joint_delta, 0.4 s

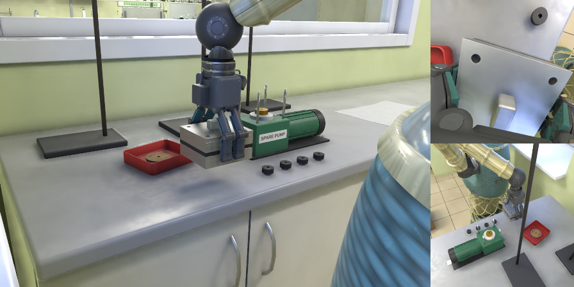R joints 154 23 35 118 -40 -57 141, 603 -101 72, 0 0 -100, -100 1 0, 96. Torso joints 446. Camera 33 302 320, 77 -54 -32, -57 -82 2

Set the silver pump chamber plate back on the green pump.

R552520532434551382460490
